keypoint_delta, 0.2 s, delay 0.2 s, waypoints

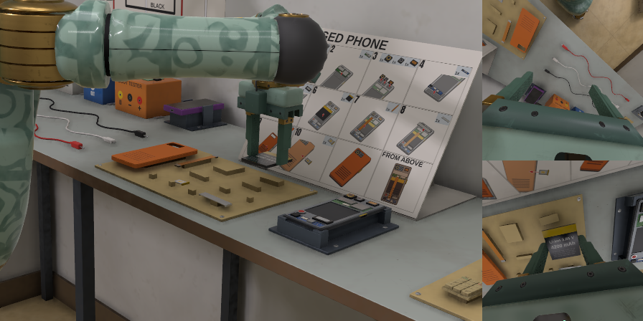R 60 360 1262, 1 100 1, 70 0 -71, 59. L -306 122 1540, 1 100 0, -93 1 37, 110. Camera 429, 1 29 96, 100 -4 0

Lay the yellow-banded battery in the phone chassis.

R561500400501500496495500504 L501501500499500499499500499
